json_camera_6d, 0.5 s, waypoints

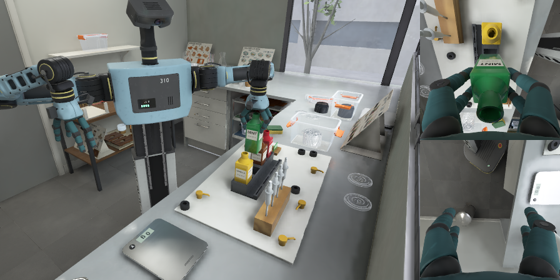R -427 1 813, 0 89 45, 84 25 -48, 112, tips 19 -66 131, 19 66 131, -19 66 131, -19 -66 131. L 179 -53 1015, 0 89 45, -86 -22 45, 48, tips 19 32 130, 19 -32 131, -19 -31 131, -19 33 131. Base. Camera 667, 0 -89 -45
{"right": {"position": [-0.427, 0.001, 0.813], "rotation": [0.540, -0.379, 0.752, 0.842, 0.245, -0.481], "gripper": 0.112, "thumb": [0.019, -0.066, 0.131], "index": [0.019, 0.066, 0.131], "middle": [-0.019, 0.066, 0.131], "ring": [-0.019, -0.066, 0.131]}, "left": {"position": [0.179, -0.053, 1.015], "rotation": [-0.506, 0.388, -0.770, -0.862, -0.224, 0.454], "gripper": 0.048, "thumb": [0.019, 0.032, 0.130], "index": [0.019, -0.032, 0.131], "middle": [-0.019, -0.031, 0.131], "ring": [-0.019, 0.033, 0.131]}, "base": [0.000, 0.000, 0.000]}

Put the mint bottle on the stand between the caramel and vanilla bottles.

{"right": {"position": [-0.427, 0.002, 0.813], "rotation": [0.540, -0.378, 0.752, 0.842, 0.245, -0.481], "gripper": 0.112, "thumb": [0.019, -0.066, 0.131], "index": [0.019, 0.066, 0.131], "middle": [-0.019, 0.066, 0.131], "ring": [-0.019, -0.066, 0.131]}, "left": {"position": [0.177, 0.021, 1.053], "rotation": [-0.523, 0.378, -0.764, -0.852, -0.242, 0.463], "gripper": 0.033, "thumb": [0.019, 0.002, 0.120], "index": [0.019, 0.015, 0.107], "middle": [-0.019, 0.015, 0.108], "ring": [-0.019, -0.014, 0.108]}, "base": [0.000, 0.000, 0.000]}
